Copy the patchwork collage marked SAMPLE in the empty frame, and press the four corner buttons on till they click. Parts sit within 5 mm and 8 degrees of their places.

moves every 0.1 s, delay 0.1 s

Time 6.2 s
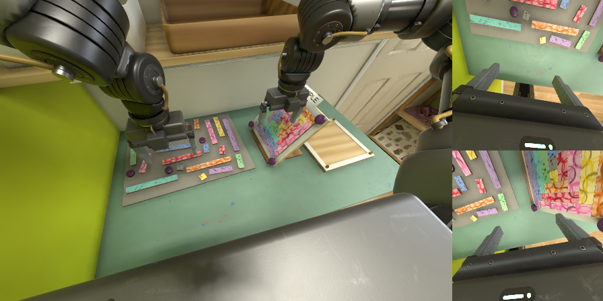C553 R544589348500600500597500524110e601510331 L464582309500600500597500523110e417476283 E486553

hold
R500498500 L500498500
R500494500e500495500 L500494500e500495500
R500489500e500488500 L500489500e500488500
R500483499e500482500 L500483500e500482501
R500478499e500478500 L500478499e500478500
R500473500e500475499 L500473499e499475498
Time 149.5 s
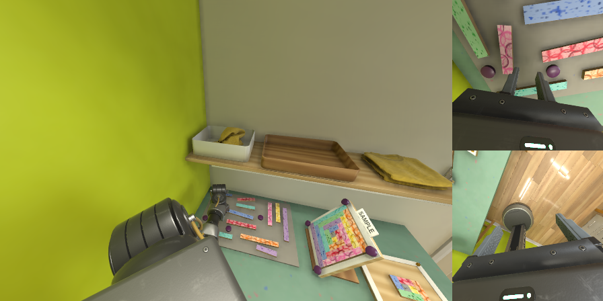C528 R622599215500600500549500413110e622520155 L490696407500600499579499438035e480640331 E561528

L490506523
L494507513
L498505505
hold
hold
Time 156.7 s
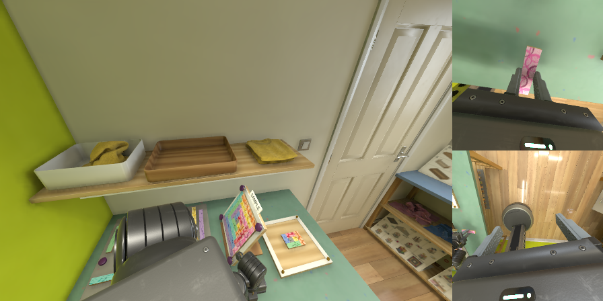C528 R622599215500600500549500413110e620520156 L521695313500600500599500515025e444648294 E561528

B519501471
R496498500 B510501484
L497499500
hold
R498499501
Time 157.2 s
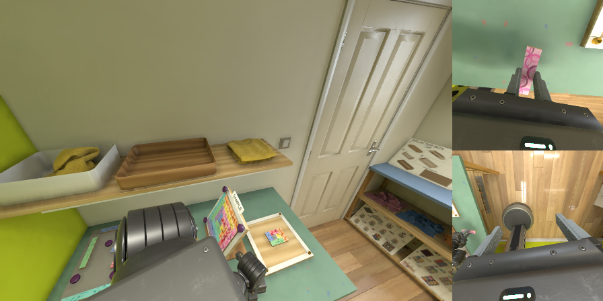C528 R622599215500600500549500413110e621520155 L521695313500600500599500515025e448648296 E561528

hold
R502501500
hold
hold
hold
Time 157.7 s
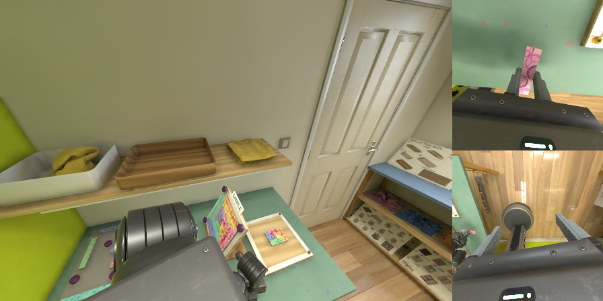C528 R622599215500600500549500413110e621520155 L521695313500600500599500515025e448648296 E561528

hold
hold
L506500503500499500500 B500500500
L512500508500497500500
L524500517500491500500
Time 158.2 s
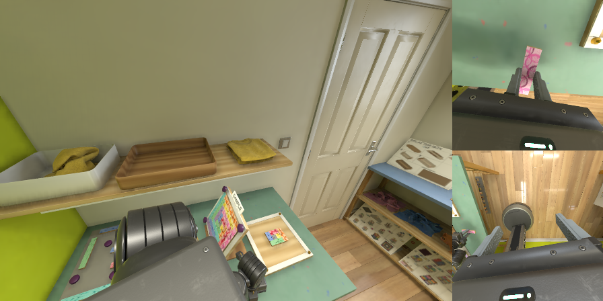C528 R623599215500600500549500413110e622520155 L522695314500600500599500516025e449648296 E561528

L534500524500484500500
L543500529500478500500
L547500531500474500500
L549500530500472500500
L550499528500472500500
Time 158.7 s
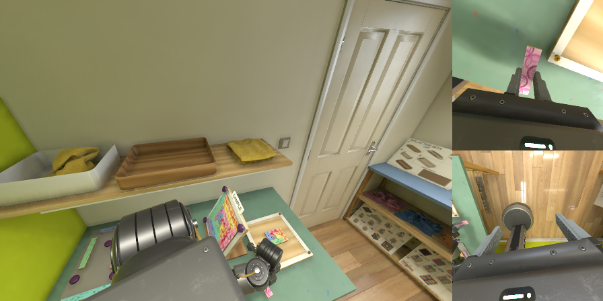C528 R623599215500600500549500413110e622520155 L541696326500600500588501547025e469650301 E561528

L550499527501472500500
L550499526501472500500
L551499526501472499500
L550499528500472499500
L545499535501472499500
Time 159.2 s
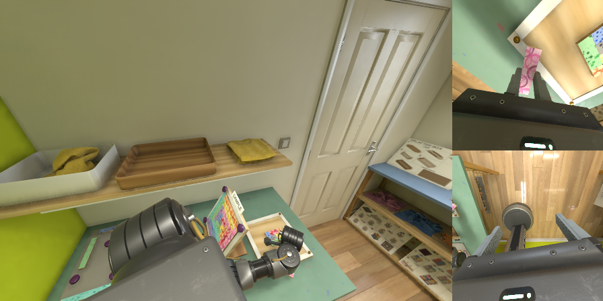C528 R623599215500600500549500413110e622520155 L566696340499600500556501583025e498645307 E561528

L537499542501472500500
L522499549501472500500
L508500554501472500500
L493500556501472499500
L484499555501473499500
